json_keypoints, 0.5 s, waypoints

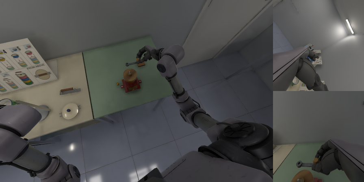R 541 -259 227, 27 62 -73, 89 -45 -4, 16, tips 17 30 126, 22 61 123, 5 60 122, -11 40 66, -27 37 60. L 586 379 452, 97 21 9, 20 -98 9, 96, tips 15 12 123, 26 -105 124, 5 -106 125, -16 -106 122, -40 -102 103. Base. Camera 207 -30 754, 31 -19 -93, -54 -84 0
{"right": {"points": [508.2, -333.2, 315.3, 524.8, -250.7, 227.9, 556.9, -266.6, 226.3], "thumb": [17.3, 29.8, 126.0], "index": [21.8, 61.2, 123.2], "middle": [5.0, 60.2, 122.4], "ring": [-11.3, 39.9, 66.3], "little": [-27.0, 37.4, 60.0]}, "left": {"points": [469.4, 354.4, 441.6, 597.8, 322.4, 457.4, 574.9, 435.7, 447.3], "thumb": [15.0, 12.0, 123.1], "index": [25.9, -105.4, 124.4], "middle": [5.0, -106.2, 125.3], "ring": [-16.1, -106.4, 121.7], "little": [-39.7, -102.1, 103.2]}, "base": [0.0, 0.0, 0.000]}

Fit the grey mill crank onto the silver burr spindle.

{"right": {"points": [478.5, -328.4, 309.3, 497.8, -248.4, 221.2, 517.2, -257.4, 219.9], "thumb": [17.9, 45.0, 122.3], "index": [20.9, 55.2, 121.1], "middle": [5.0, 54.1, 118.9], "ring": [-11.3, 40.0, 66.5], "little": [-27.0, 36.6, 59.5]}, "left": {"points": [469.4, 354.2, 441.6, 597.9, 322.3, 457.4, 574.8, 435.6, 447.3]}}
